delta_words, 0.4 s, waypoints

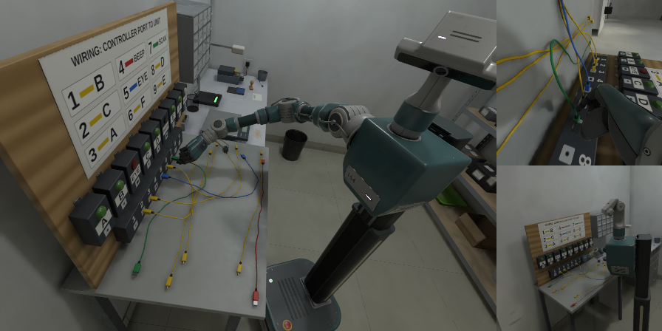R -199 703 812, -81 58 6, -8 0 -100, 11, tips 16 28 124, 16 65 125, 7 44 66, -10 42 58, -22 41 53. Base. Camera 1562, 10 65 76, 99 -15 0

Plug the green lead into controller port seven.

R right 2 tipleft 1 close 1t500500500i501500499m500499506r500497507l501498506 B500500500
